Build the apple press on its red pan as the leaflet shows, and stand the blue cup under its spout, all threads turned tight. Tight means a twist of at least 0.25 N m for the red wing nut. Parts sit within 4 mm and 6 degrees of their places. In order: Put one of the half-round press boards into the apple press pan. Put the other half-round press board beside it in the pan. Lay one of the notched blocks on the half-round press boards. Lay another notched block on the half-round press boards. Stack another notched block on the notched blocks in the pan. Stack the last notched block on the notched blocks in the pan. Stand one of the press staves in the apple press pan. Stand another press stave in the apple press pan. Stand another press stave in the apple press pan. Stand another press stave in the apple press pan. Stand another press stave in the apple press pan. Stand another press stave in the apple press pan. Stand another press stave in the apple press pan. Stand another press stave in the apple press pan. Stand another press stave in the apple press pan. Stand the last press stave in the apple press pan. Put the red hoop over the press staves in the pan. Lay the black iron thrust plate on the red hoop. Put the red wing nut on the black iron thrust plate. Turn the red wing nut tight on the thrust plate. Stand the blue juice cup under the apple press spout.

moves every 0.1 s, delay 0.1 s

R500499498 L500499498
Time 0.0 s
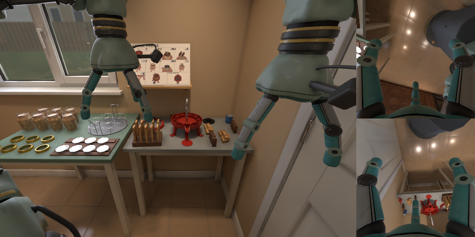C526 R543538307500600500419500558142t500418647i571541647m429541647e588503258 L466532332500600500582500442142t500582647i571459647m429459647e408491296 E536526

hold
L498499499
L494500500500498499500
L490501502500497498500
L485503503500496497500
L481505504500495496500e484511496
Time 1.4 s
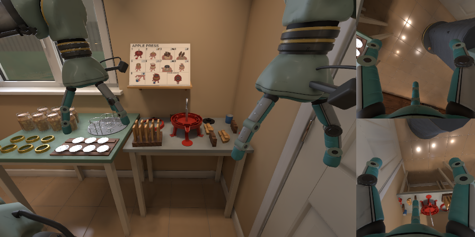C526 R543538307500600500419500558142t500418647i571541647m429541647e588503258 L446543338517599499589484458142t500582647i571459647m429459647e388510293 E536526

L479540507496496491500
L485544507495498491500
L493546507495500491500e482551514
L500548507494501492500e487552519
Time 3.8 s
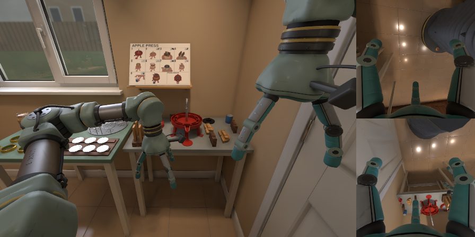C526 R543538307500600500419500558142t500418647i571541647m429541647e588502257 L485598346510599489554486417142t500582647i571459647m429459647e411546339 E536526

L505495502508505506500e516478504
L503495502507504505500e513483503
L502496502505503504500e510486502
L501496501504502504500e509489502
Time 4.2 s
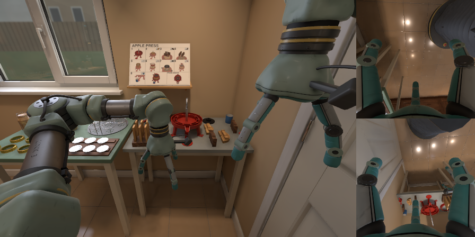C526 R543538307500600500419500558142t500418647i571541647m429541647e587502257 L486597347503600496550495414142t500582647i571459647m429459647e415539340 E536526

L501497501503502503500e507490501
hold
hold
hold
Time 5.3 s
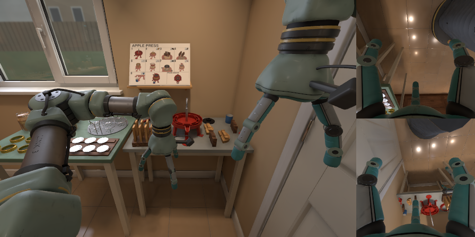C526 R543538307500600500419500558142t500418647i571541647m429541647e587502257 L486596347500600500548500413142t500582647i571459647m429459647e417536340 E536526

R499509494500492500500t500502500i499499500m501499500 L496483489t500498500i498501500m502501500
R498518491501484499500t500510500i492495500m508495500 L491467479t500490500i491505500m509505500
R499527494501480500500t500512500i490494500m510494500 L482450467501500499500t500488500i490506500m510506500
R501526500500481500500t500510500i491495500m509495500 L476445461t500489500i490506500m510506500
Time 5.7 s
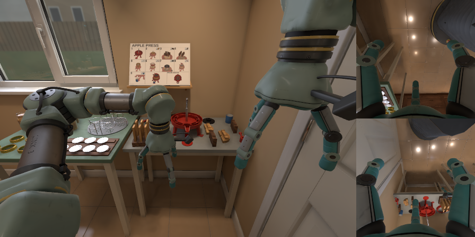C526 R542543305501600500412500547130t500427647i564536647m436536647e590505258 L484588342500600500549500413130t500573647i563463647m437464647e414534338 E536526

R502519504500488501500t500507499i491495499m509495499 L475449461t500493500i491505500m509505500
Rt500506500i491495500m509495500 L479459467500500501500t500494500i490506500m510506500
R500503501500498500500t500505500i491495500m509495500 L487474478t500495500i490506500m510505500
Rt500506500i490494500m510494500 Lt500494500i490505500m510505500
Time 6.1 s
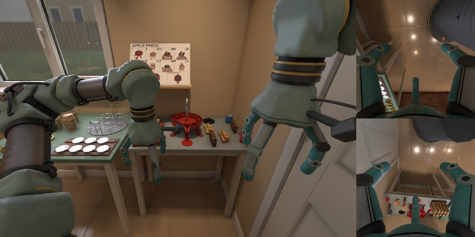C526 R543548307500600500407500537108t500435647i553530647m447530647e592509260 L477574331501600501549500413107t500564647i552470647m448470647e408530333 E536526

R501499498t500507500i490494500m510494500 L499495496499500501500t500493500i490506500m510506500
Rt500508500i490494500m510494500 Lt500492500i490506500m510506500
Rt500508500i490494500m510494500 L500499499t500492500i490506500m510506500
Rt500508500i490494500m510494500 Lt500492500i490506500m510506500
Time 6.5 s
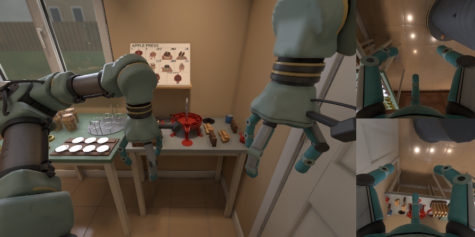C526 R543548307500600500407500537084t500445647i541524647m459524647e592508260 L476573331500600500549500413083t500555647i540477647m460477647e408529332 E536526

Rt500508500i489494500m511494500 Lt500491500i490506500m510506500
Rt500508500i489494500m511494500 Lt500492500i490505500m510506500
R500498497t500511500i490494500m510494500 Lt500489500i495503500m505503500
R500497497t500512500i495497500m505497500 Lt500488500i496502500m504502500
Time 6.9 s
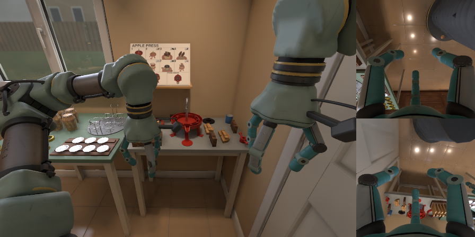C526 R543548307500600500407500537058t500455647i529516647m471516647e592508260 L476573331500600500549500413059t500544647i529483647m471483647e408529333 E536526

Rt500512500i496498500m504498500 Lt500488500
Rt500512500 Lt500494498i491506497m510506497
Rt500506498i490494496m510494496 Lt500498500i499500500m501500500
Rt500502500i499500500m501500500 Lt500498500i501499500
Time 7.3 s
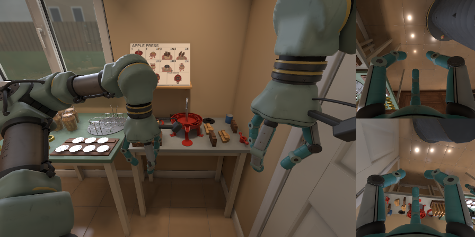C526 R543548306500600500407500537037t500470646i522512645m478512645e592508260 L476573331500600500549500413045t500534646i525486646m476486646e408529333 E536526

Rt500502500 Lm496498501
B501501500
B504504503
Ri501500500m499500500 B510508506
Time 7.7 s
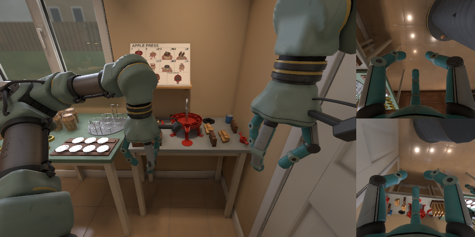C526 R543548306500600500407500537041t500471646i524514647m476514647e592508260 L476573331500600500548500413048t500532647i527484646m473484647e408530333 E536526

R500500500 B518514510
B525520513
B530525517
B536530520
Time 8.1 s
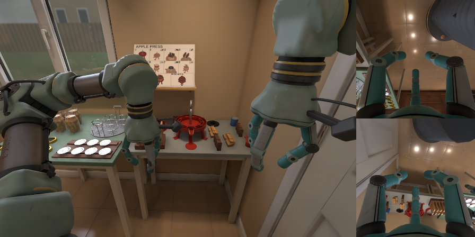C526 R543548307500600500407500537041t500471646i525514647m475514647e591508261 L476573331500600500549500413048t500532647i527484646m473484647e408530333 E536526

B541534523
B545538526
B549541528
B553545530
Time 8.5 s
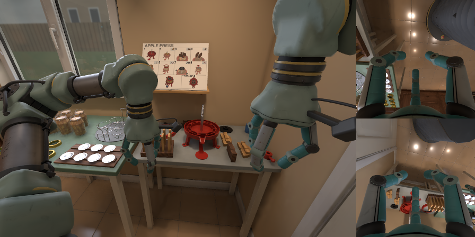C526 R543548307500600500407500537041t500471646i525514647m475514647e591508260 L476573331500600500549500413048t500532647i527484646m473484647e408530333 E536526

B556547531
B557549533
B558550534
B559551534
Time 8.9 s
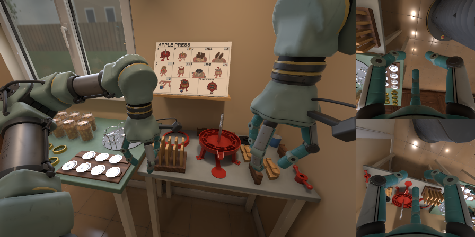C526 R543548306500600500407500537041t500471646i525514647m475514647e592508255 L476573331500600500549500413048t500532647i527484646m473484647e409530330 E536526

B559550533
B558549533
B556547532
B553545531
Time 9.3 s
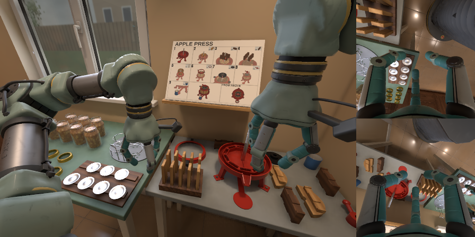C526 R543548306500600500407500537041t500471646i525514647m475514647e592508255 L476573330500600500549500413048t500532647i527484646m473484647e409530329 E536526

B550542528
B546539526
B542535524
B537531521
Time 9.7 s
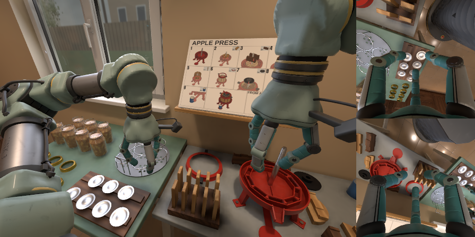C526 R543548306500600500407500537041t500471646i525514647m475514647e592508259 L476573330500600500549500413048t500532647i527484646m473484647e408529332 E536526

B531526518
B525521514
B519515511
B513510507
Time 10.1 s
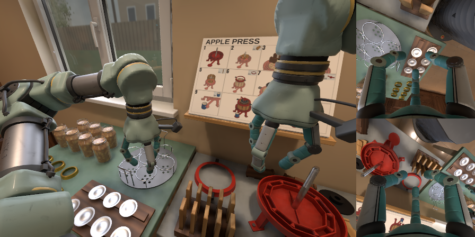C526 R543548305500600500407500537041t500471646i525514647m475514647e592508258 L476573330500600500549500413048t500532647i527484646m473484647e408529331 E536526

hold
hold
hold
hold
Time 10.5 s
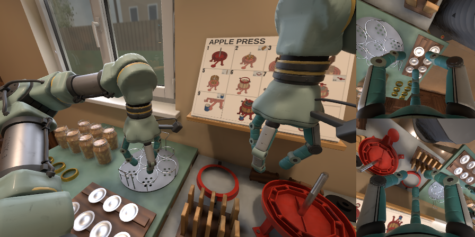C526 R543548306500600500407500537041t500471646i525514647m475514647e592508260 L476572330500600500548500413048t500532647i527484646m473484647e408529333 E536526

hold
hold
E493504
E472515
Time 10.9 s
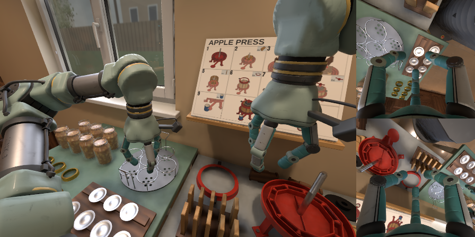C526 R543548306500600500407500537041t500471646i525514647m475514647e592508260 L476573331500600500549500413048t500532647i527484646m473484647e408529332 E535526

E439533
E403552
E377567
E366573
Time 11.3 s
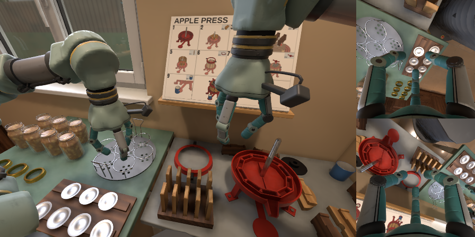C536 R517544317500600500400500506041t500471646i525514647m475514647e578504288 L446569320500600500573500432048t500532647i527484646m473484647e380526300 E518535

E374569
E398555
E435535
hold
